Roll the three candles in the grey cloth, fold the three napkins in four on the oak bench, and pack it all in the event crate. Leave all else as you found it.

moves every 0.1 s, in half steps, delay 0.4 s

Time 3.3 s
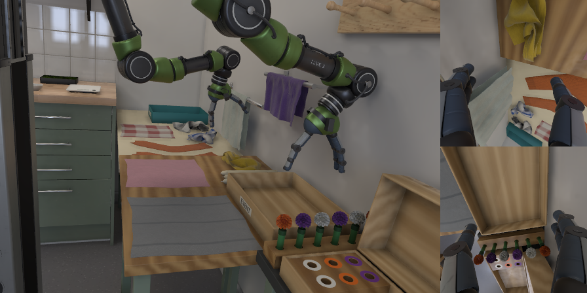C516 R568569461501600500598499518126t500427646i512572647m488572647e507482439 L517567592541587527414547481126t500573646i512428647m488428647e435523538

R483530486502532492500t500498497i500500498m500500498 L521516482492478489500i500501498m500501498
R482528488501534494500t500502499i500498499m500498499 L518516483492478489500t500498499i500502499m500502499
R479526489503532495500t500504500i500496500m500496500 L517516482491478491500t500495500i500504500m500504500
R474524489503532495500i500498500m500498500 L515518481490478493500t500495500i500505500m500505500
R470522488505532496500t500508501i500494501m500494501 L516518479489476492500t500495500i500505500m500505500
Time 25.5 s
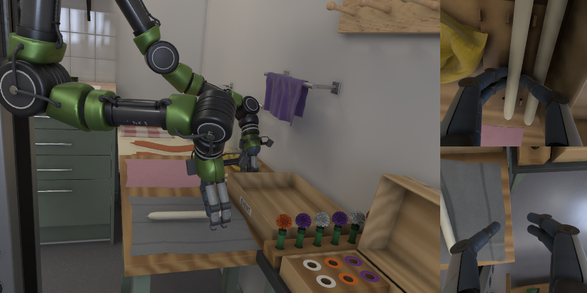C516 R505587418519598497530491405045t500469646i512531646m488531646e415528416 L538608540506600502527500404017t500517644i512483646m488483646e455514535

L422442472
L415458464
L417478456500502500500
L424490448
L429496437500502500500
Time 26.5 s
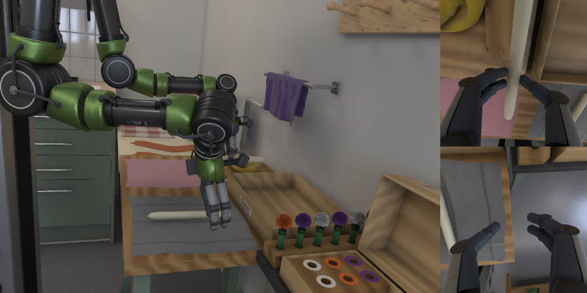C516 R505587418519598497530491405045t500469646i512531646m488531646e415528416 L516590528508600502527500404017t500517644i512483646m488483646e423527525

L447500408498502499500
L446500410
L449506409
L450512407
L451520406
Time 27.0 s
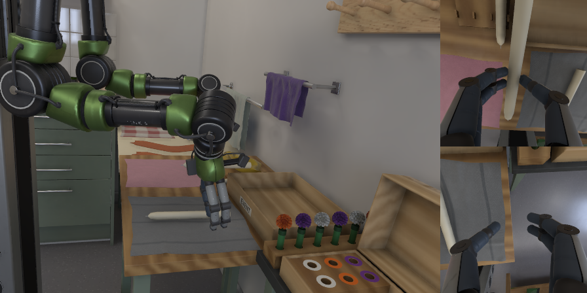C516 R505587417519598497530491405045t500469646i512531646m488531646e415528416 L503590509509600503525500403017t500517644i512483646m488483646e408529521

L453526406
L457532411
L464538419
L471544435
L481546451
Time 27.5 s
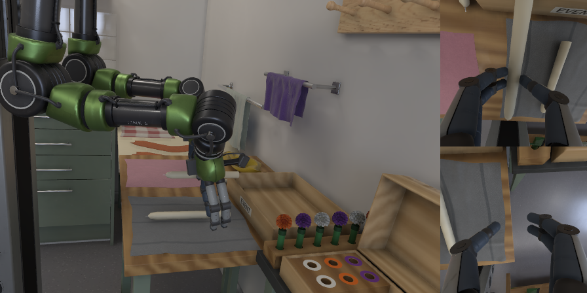C516 R505587418519598497530491405045t500469646i512531646m488531646e415528416 L492592489509600502524500403017t500517644i512483646m488483646e399529522

L488544467
L493538478i500508497m500506498
L497524489
hold
hold
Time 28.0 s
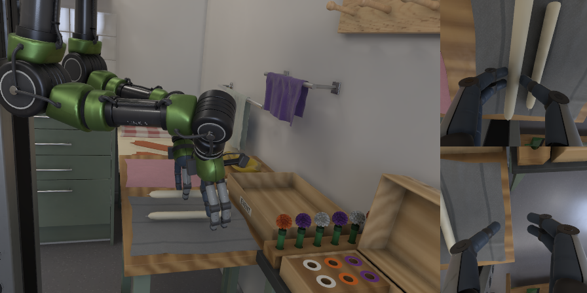C516 R505587417519598497530491405045t500469646i512531646m488531646e415528416 L485601472509600502524500403017t500517644i512483646m488483646e400529524

hold
hold
hold
L497500501
L499504502
L499506502
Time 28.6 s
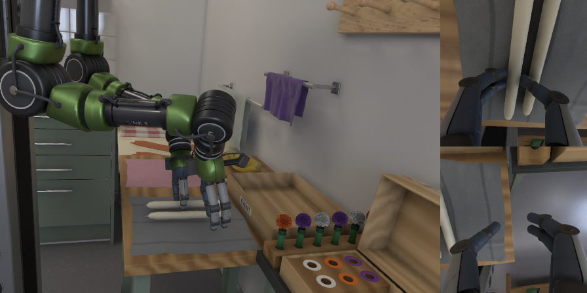C516 R505587417519598497530491405045t500469646i512531646m488531646e415528416 L485606469509600502524500403017t500517644i512484646m488483646e401529523

L500508500
L498508499500502500500
L497508501
L497506501
L499504502
L499504502
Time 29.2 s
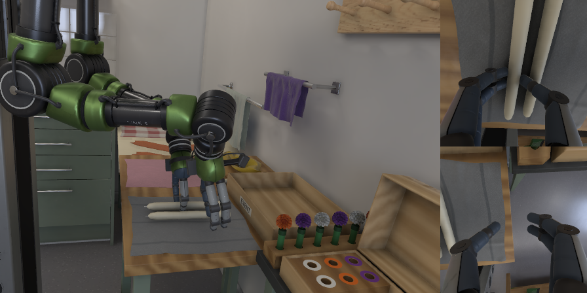C516 R505587417519598497530491405045t500469646i512531646m488531646e415528416 L485608469509600502524499403017t500517644i512484646m488483646e401529523

hold
hold
L498498499
hold
hold
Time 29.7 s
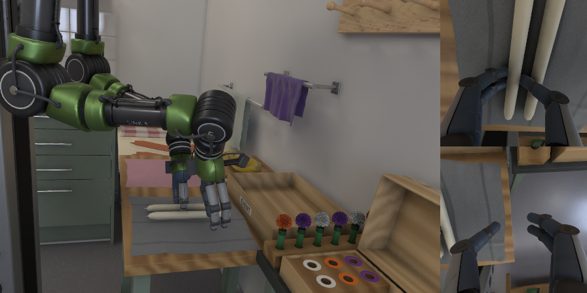C516 R505587417519598497530491405045t500469646i512531646m488531646e415528416 L485609470509600502524500403017t500517644i512484646m488483646e402529523

Lt500496499i500504499m500503499
L496500503t500499500i500501500m500501500
Lt500501500i500498500m500498500
L498500504t500502500i500498500m500497500
Lm500498500
Li500499500
L497498501
hold
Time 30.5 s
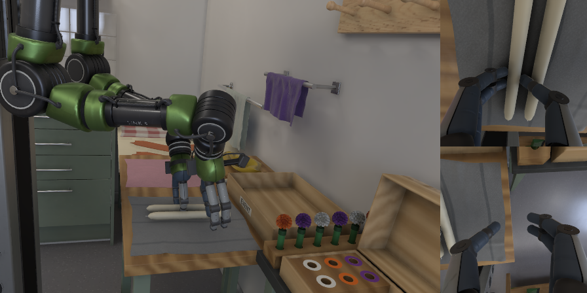C516 R505587417519598497530491405045t500469646i512531646m488531646e415528416 L485609470509600502524499403019t500518645i512483646m488482646e402529523

L497490501
L497482501
L497464501
L497454501t500501500i500499500m500499500
L498462499t500502500i500498500m500498500
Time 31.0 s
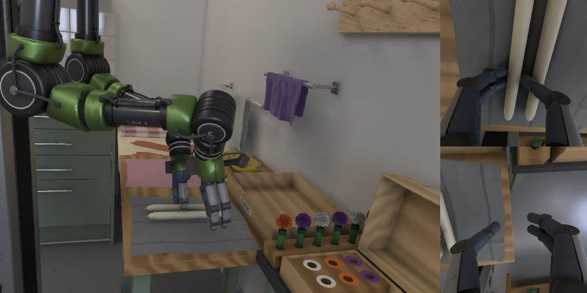C516 R505587417519598497530491405045t500469646i512531646m488531646e415528416 L485609470509600502524499403022t500520644i512481646m488480646e402529523

L500478500t500503501
hold
Li500499501
hold
L499498502
